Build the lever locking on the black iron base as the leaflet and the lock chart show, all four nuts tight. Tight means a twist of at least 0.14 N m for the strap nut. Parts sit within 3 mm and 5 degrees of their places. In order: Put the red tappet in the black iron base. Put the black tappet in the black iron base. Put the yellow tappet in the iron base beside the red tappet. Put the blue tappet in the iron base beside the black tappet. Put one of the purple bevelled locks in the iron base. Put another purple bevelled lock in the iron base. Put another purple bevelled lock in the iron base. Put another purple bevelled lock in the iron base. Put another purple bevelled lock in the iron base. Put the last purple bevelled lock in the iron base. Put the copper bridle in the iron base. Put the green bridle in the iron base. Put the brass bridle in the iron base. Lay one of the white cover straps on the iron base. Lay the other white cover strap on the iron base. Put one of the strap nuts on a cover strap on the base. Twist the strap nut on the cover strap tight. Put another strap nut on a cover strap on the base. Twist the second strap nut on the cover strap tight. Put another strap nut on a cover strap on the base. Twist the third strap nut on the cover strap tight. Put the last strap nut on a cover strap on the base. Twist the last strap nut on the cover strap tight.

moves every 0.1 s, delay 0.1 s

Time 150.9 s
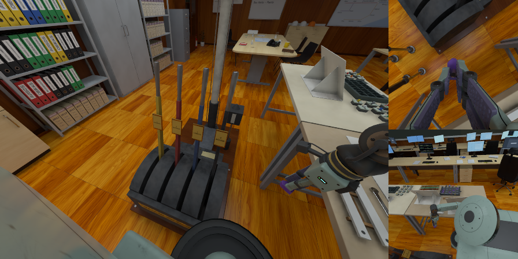C543 R574601299489598516582500557010e581569205

B454488473
B449487470
B444486468
B440485466
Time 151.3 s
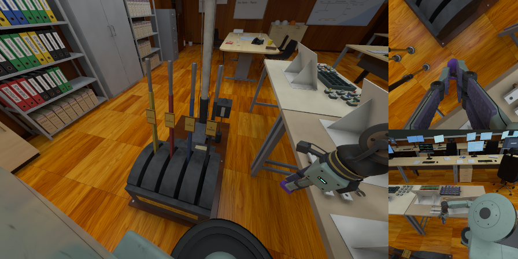C543 R574601299489598516582500557010e582570207

B436485464
B433484462
B431484460
B428483458
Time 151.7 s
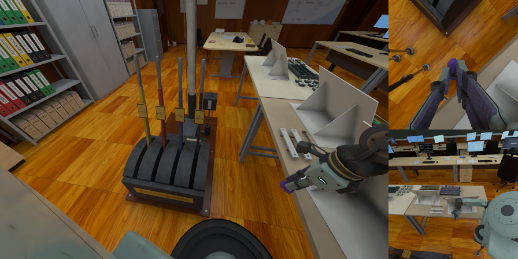C543 R574601299489598517582500557010e582570208

B428483458
B427483458
B426483458
B428483459
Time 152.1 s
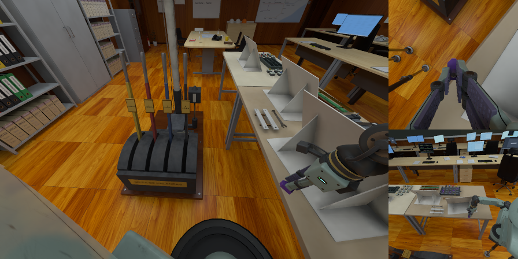C543 R574601299489598517582500557010e582570208

B428482458
B430483460
B434484462
B436485463
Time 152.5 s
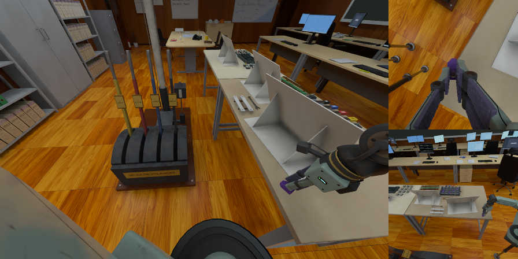C543 R574601299489598517583500556010e581570208

B439485464
B444486468
B449487471
B452488473
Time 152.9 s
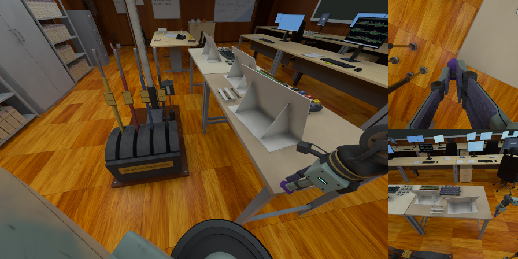C543 R574601299489598517583500557010e581570207

B459490476
B463491479
B470492482
B477494486
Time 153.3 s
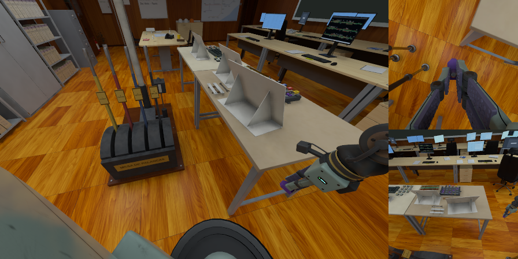C543 R574601299489598517582500557010e581570205

B483495490
B490497494
hold
hold
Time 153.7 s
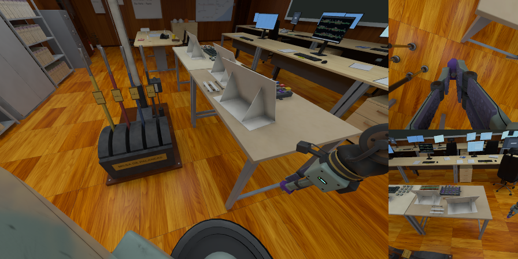C543 R574601299489598517582500557010e581570204

hold
hold
hold
hold
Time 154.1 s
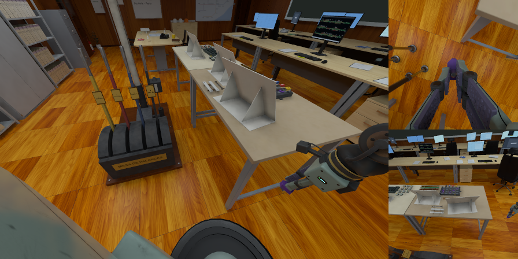C543 R574601299489598517582500557010e581570203

hold
B501499500
B503498499
B507496498
B511494497
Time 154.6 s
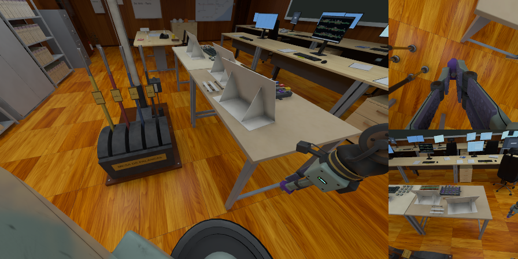C543 R574601299489598517582500557010e581570203

B515491497
B518489496
B520488495
B524486494
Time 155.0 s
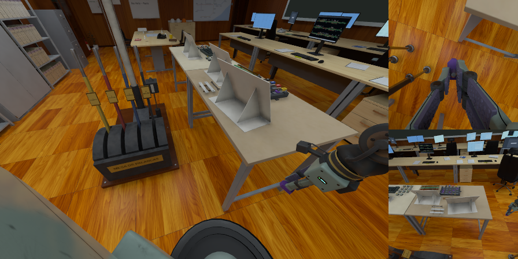C543 R574601299489598517582500557010e580570203

B528483493
B531481492
B534479492
B537477491
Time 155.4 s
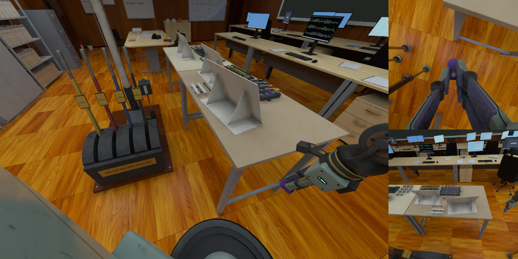C543 R574601299489598517583500557010e579570202

B540475490
B542474489
B545473489
B548471488
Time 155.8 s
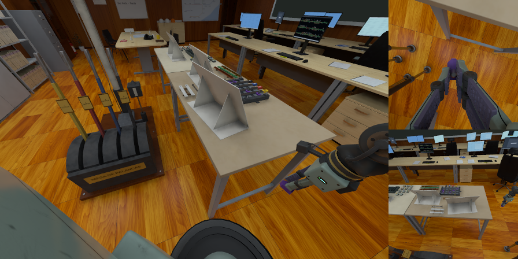C543 R574601299489598517582500557010e579570202

B550469488
B553468487
B554467487
B556466486
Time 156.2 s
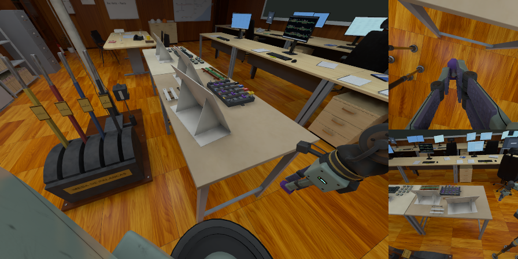C543 R574601299489598517582500557010e578570202

B558464485
B560463485
B561462485
B562461485
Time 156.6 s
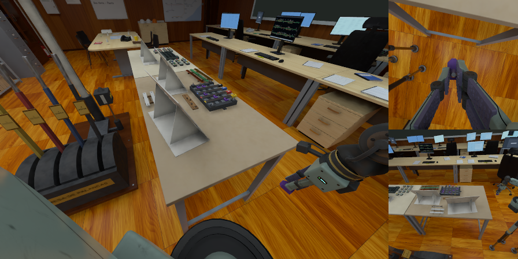C543 R574601299489598517582500557010e578570201

B563461484
B565460484
B566459483
B566459484
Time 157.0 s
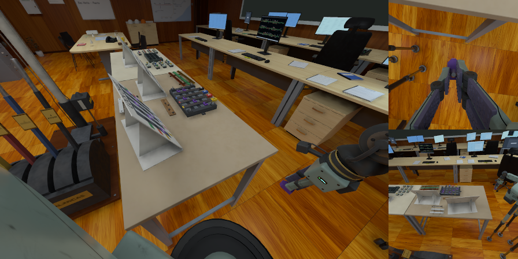C543 R574601299489598517582500557010e578570201

B566459484
B566459484
B566459483
B566459483
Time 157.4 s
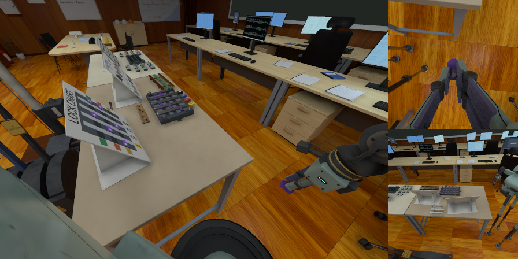C543 R574601299489598517582500557010e578570201

B566459483
B566460484
B564461484
B563461484
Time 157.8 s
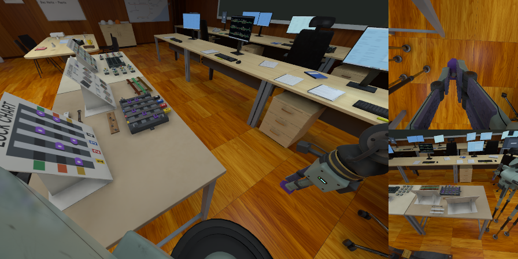C543 R574601299489598517582500557010e578570201

B562461485
B562461485
B560463485
B558464485
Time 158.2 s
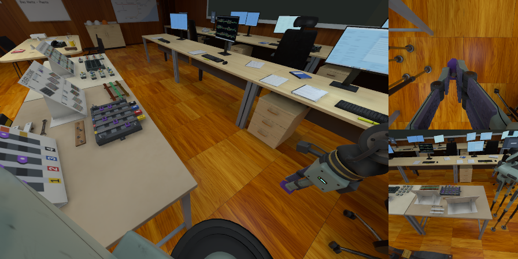C543 R574602299489598516582500557010e578570201

B558465486
B555467487
B553468487
B551468487
